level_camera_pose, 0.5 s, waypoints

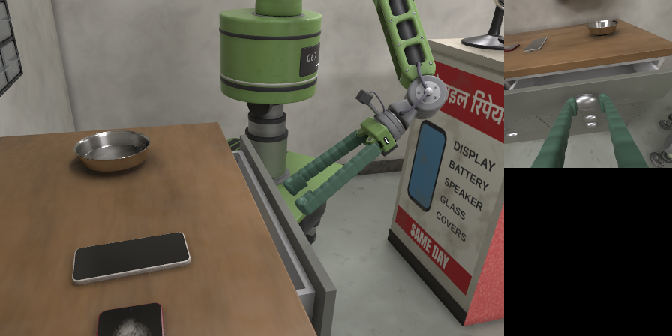R 109 448 772, -77 61 -18, -23 0 97, 61. Camera 1290, 1 45 89, 100 -1 0
R527612443423561482477500597061

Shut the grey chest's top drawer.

R520612441422560482477500597060
